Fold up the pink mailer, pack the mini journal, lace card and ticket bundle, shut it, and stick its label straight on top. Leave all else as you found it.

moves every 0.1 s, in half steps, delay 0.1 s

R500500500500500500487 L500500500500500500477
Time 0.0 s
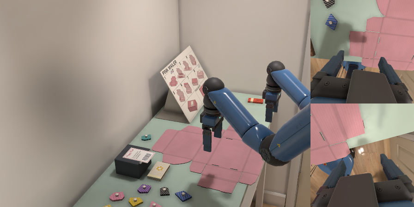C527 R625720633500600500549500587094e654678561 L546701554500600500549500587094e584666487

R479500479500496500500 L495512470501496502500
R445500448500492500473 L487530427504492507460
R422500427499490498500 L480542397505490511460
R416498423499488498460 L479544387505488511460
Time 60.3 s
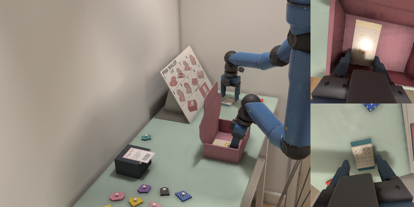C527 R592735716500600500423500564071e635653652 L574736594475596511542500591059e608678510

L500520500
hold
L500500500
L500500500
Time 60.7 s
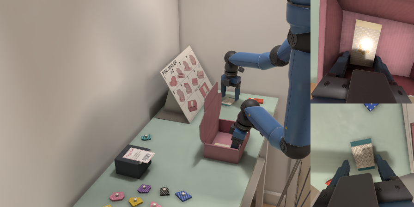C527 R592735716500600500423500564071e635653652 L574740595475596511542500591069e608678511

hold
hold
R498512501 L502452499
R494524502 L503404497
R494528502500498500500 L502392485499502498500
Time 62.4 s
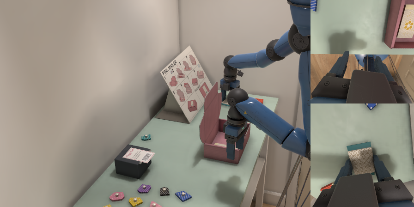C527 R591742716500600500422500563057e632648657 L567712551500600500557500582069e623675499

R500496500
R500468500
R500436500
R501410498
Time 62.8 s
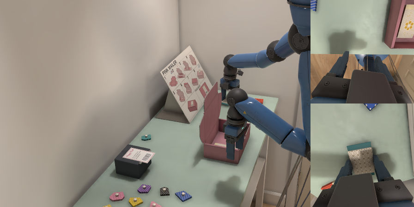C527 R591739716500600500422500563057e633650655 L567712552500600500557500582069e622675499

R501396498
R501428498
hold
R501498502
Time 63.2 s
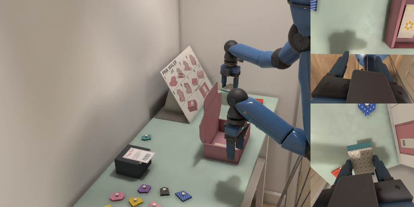C527 R591721716499600501422499563057e636656650 L567712551500600500557500582069e622675499

hold
hold
hold
R514502450500518500500
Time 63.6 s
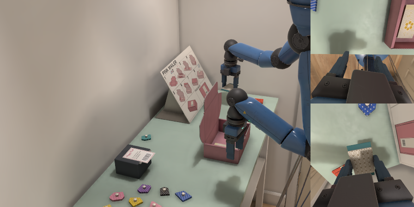C527 R591720716500600500422500563057e636656650 L567712552500600500557500582069e622675499

R529504402500538500500
R538506382500542500500
R536504381500542500500
R523504381498544499500
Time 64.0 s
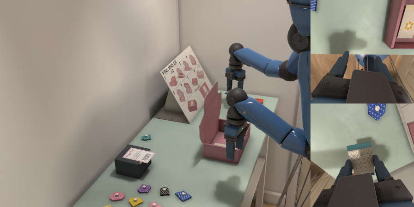C527 R596721699500600501438499578057e644667635 L567712552500600500557500582069e622675499

R511504382498546499500
R494500383498546501500
R478498383498544501500
R465494383498544499500
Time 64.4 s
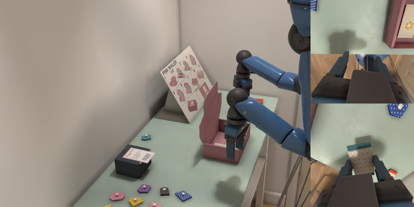C527 R599721674500600501468499595057e654675617 L567712551500600500557500582069e622675499

R458492385500544500500
R454492388500542500500
R452492389498542501500
R452492389498544501500
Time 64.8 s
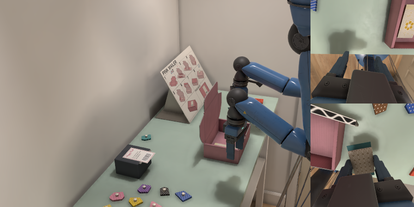C527 R590720649500600501500499600057e657677608 L567712551500600500557500582069e622675499

R453492391498542501500
R454502395498540501500
R459516406498536501500
R474542441498522501500
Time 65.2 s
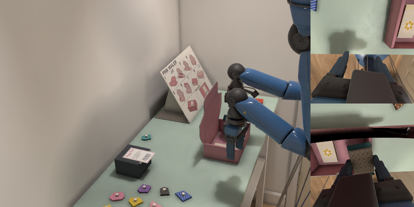C527 R579719625500600501532499595057e655676605 L567712551500600500557500582069e622675499

R489564476498510501500
R498574494
R502574499
R502560499
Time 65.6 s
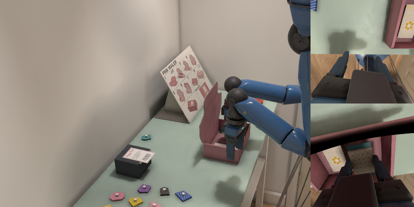C527 R576729617501600500542500591057e654676604 L567712551500600500557500582069e622675499

R500540500501500502510
R500518500
R500504500
hold
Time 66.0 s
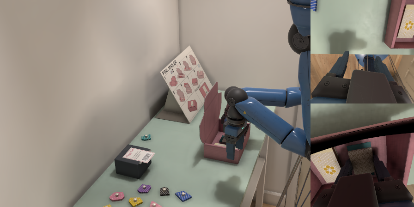C527 R576741617500600500542500591059e655676604 L567712551500600500557500582069e622675499

hold
hold
R500452500
R502404501
R508392512
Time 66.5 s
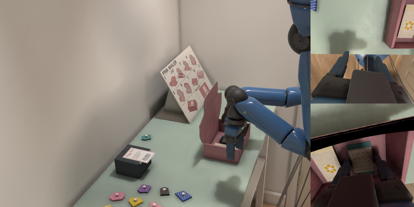C527 R576737617500600500542500591067e655676603 L567712551500600500557500582069e622675499

R517406530500498500497
R534444565
R551484595499498498500
R559502608
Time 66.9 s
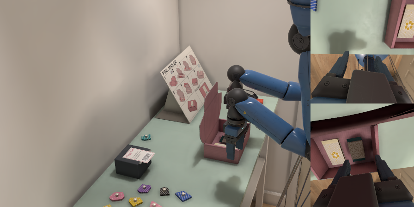C527 R580718625499600500541500591067e656677605 L567712551500600500557500582069e622675499

R558502610502496499500
R558502610
R559504608502498499497
R559504608501498498500
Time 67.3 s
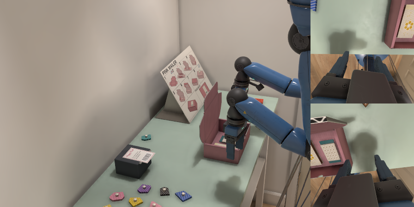C527 R593718649499600499539501592064e659677607 L567712552500600500557500582069e622675499

R560504610501496498500
R558504612502496499500
R558504610502498499497
R558504610502498499500
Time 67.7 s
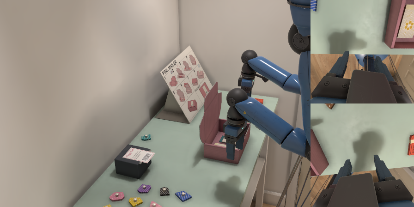C527 R605719672500600499536501593061e658676614 L567712551500600500557500582069e622675499

R560502610502496499500
R560502610
R557506608502498499500
R553518601502498499500
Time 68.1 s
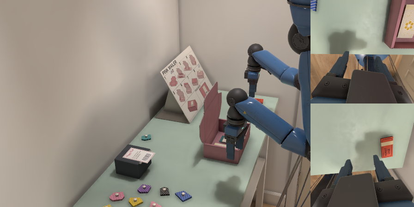C527 R618720696500600499535501594058e656673627 L567712551500600500557500582069e622675499

R547534586502498499497
R531560554
R512576519
R501552504
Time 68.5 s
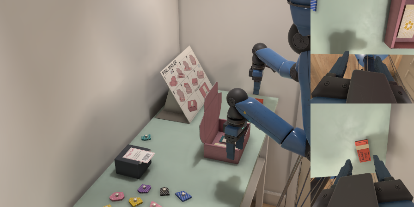C527 R627726713499600499533501594058e655668639 L567712552500600500557500582069e622675499

R500516500
hold
hold
R500500500
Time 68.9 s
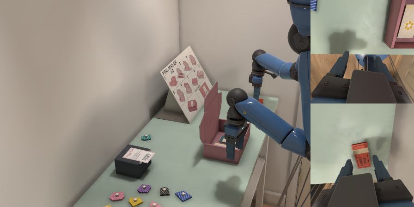C527 R628735714500600500533500594055e655668640 L567712551500600500557500582069e622675499

hold
hold
R496512499500498500500
R493526498
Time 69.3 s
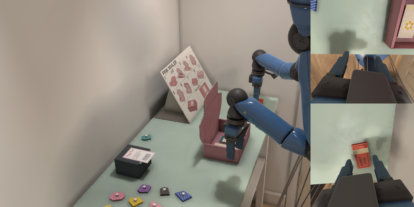C527 R628736714500600500533500594055e655668640 L567712551500600500557500582069e622675499

R495530497
R498526499500500500482
R499514498
hold
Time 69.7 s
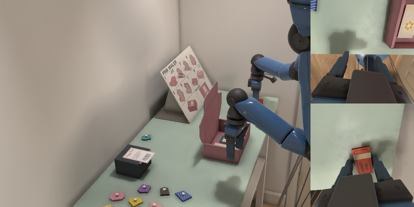C527 R627742714500600500532500595055e655667640 L567712551500600500557500582069e622675499

hold
hold
R500500500
R501494502
R501466502
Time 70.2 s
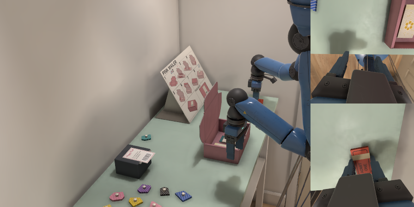C527 R627742714500600500532500595041e655667640 L567712551500600500557500582069e622675499

R500432500
R499406498
R499398498
R500434500
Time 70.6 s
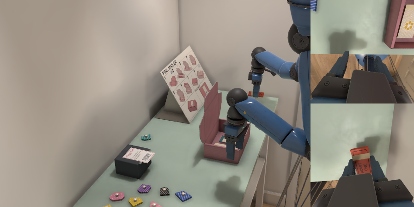C527 R627728714500600500532500595041e655668639 L567712552500600500557500582069e622675499

hold
hold
hold
hold
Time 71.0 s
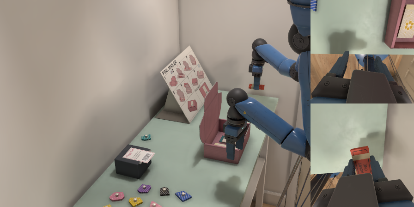C527 R627720714500600500532500595041e655668639 L567712551500600500557500582069e622675499

hold
R476496453
R452496408500502500500
R445496391500504500500
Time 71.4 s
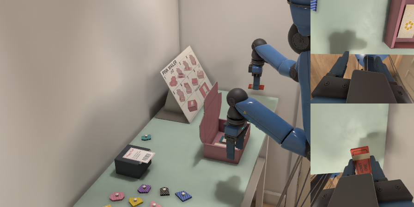C527 R625720710500600500532500595041e655669636 L567712552500600500557500582069e622675499

R445496391500504500500
R445498391
R445498393498504501500
R443496394
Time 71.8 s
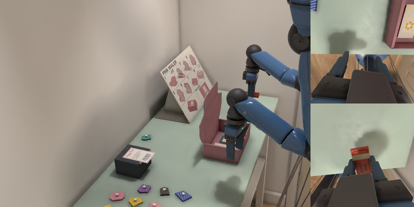C527 R614719689500600501535499594041e656675621 L567712551500600500557500582069e622675499

R443496394498502501500
R445496393498504501500
R445498391
R445498391498502501500
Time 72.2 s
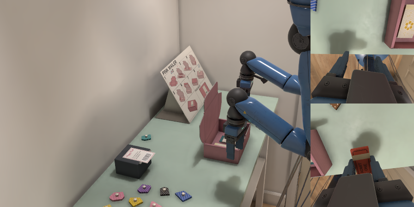C527 R602719666500600501537499593041e658676611 L567712552500600500557500582069e622675499

R443496394498504501500
R443496394
R445498393498502501500
R445498393498504501500
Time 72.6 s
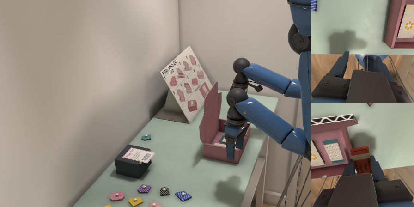C527 R588718639500600501539499592041e658677606 L567712551500600500557500582069e622675499

R447504399
R462532428
R480560460500502500500
R491572484
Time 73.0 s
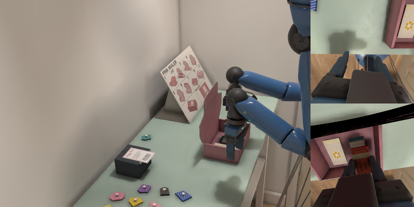C527 R577721619501600500541499591041e654676604 L567712551500600500557500582069e622675499

R497572497
R500560500
R500540500499500502510
R500520500
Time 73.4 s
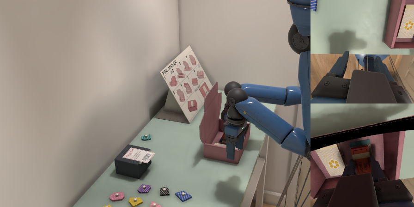C527 R576736617501600500542500591041e655676603 L567712552500600500557500582069e622675499

hold
hold
hold
hold
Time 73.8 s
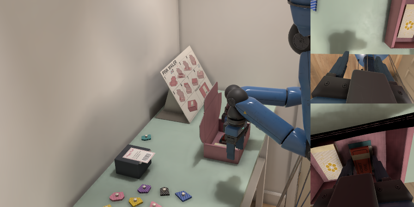C527 R576739617500600500542500591051e655676603 L567712551500600500557500582069e622675499

hold
hold
R500450500 L452478500515520508493
R501404504 L404456499528538517487
